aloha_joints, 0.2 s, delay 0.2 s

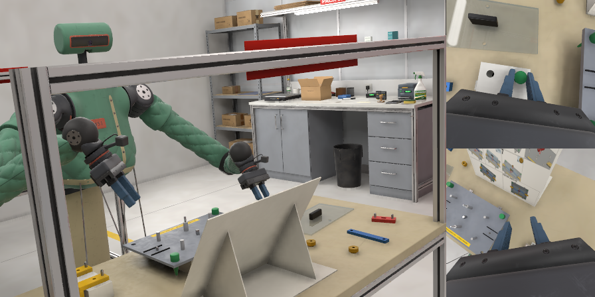R joints 32 59 -14 111 -108 85 -3, 769 -464 273, 46 28 -84, 53 -85 1, 40. L joints 30 42 -40 119 -147 81 36, 746 198 73, 55 -13 -83, -24 -97 0, 24. Torso joints 754. Base. Camera 1702 -1301 616, -59 78 -18, 80 59 -8
[0.525, 0.730, -0.696, 2.082, -2.566, 1.418, 0.630, 0.22, 0.561, 1.029, -0.247, 1.929, -1.881, 1.482, -0.060, 0.37, 0.754, 0.000, 0.000, 0.000]

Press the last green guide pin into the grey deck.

[0.596, 0.719, -0.682, 2.131, -2.504, 1.512, 0.629, 0.00, 0.561, 1.029, -0.247, 1.929, -1.881, 1.482, -0.061, 0.37, 0.754, 0.000, 0.000, 0.000]
